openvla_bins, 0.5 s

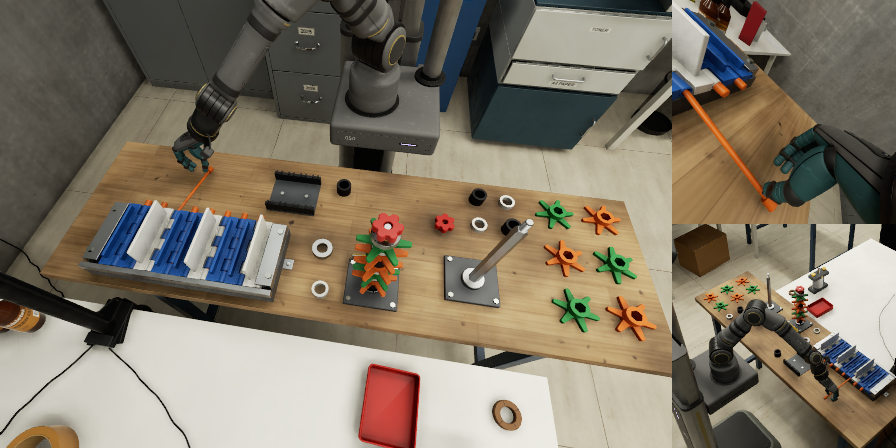R -346 -141 802, -1 56 83, -98 -15 9, 21, tips 13 19 105, 18 52 105, 3 52 105. Base. Camera 652, 0 -51 -86

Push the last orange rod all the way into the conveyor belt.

151 121 147 134 128 125 29 129 134 127 128 125 127 128 126 128 128 128 128
